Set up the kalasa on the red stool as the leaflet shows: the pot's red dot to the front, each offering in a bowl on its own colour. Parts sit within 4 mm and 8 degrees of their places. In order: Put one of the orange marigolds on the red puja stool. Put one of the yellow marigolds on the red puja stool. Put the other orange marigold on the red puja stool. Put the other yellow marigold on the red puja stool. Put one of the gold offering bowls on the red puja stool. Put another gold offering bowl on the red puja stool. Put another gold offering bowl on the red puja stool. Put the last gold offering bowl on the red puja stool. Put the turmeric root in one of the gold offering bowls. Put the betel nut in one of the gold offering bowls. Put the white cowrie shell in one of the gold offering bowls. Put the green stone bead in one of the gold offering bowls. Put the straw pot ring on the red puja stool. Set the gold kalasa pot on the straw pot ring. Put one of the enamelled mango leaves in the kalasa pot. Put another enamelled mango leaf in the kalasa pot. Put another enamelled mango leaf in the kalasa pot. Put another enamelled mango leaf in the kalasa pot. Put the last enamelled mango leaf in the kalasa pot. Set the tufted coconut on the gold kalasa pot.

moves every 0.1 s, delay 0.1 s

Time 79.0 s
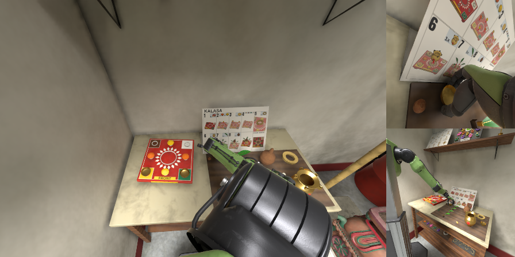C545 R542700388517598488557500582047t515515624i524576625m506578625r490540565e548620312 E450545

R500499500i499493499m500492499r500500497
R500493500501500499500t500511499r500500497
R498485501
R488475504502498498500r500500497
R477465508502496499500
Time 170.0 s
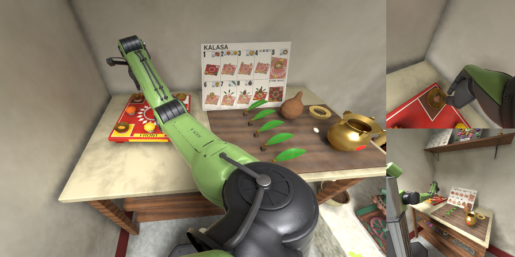C545 R434590412500600500464500593000t515536624i516557625m506543574r490540566e482575337 E450545

hold
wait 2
Rt499495502i499507502
Rt500484503i499519503
Rt500468502i498538500
Rt501466500
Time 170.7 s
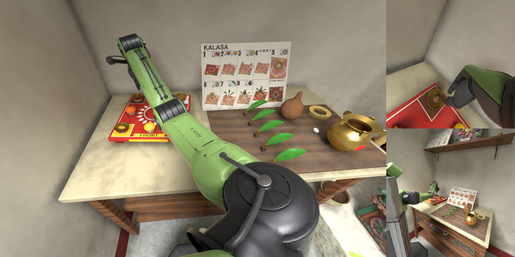C545 R434589412500600500464500593009t515531626i515565627m506543574r490540566e482574337 E450545

Rt501471497i501526496
Rt500480496i501515497
hold
Ri500503499
Ri500501500
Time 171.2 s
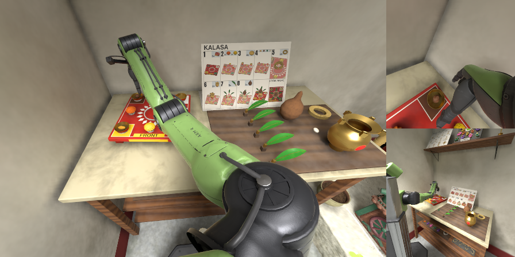C545 R434589412500600500464500593069t515490624i515605624m506543574r490540566e482574337 E450545

hold
hold
R506498505502502501500t500503501i500491502
R514494511505505503500t500511501i500489501
R526488518510508505500i500488501
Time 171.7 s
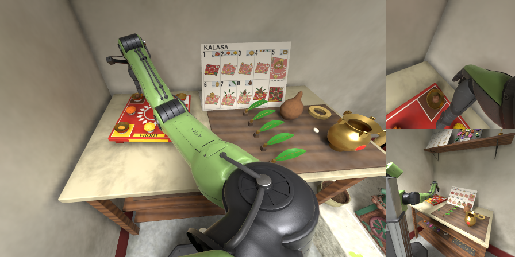C545 R435589413499600501465499594070t515488623i515603624m506543574r490540566e483575337 E450545

R536483524515510507500t500512500i500488493
R545478527519512508500t500509496i500487487
R550475526521512508500t500511490i501488483
R552474523522510507500t500512483i501490488
R552473520523509506500t500509486i501490495
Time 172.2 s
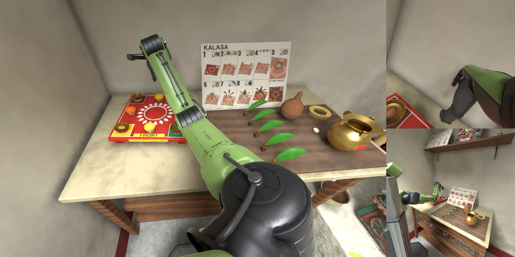C545 R455579426489594531486467593040t515507621i515580613m506543574r490540566e500585341 E450545

R552471518524507505500t501511491i501490499
R552469516524505504500t501510497i500495500
R551466513524503504500t500504500i500499500
R548463512524500504500t500500499i500498499m500500498r500500498
R542460511523496507500t501500500i500499500m500501500r500499500
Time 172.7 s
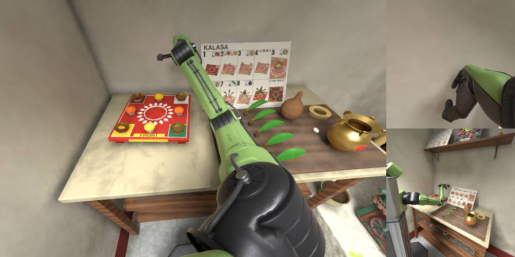C545 R483561437487570570500429570019t516523607i517569608m506543574r490540566e531589342 E450545

R534458509520491511500t501502499m500500501r500499500
R522461507516486516500t501504500m500500501r500500501
R511466506511482521500t500501500i501498500r500501500
R508471504507479522500t500501500i501497499m500500497r500501498
R509475501506478520500i500499500m500500499r500500499
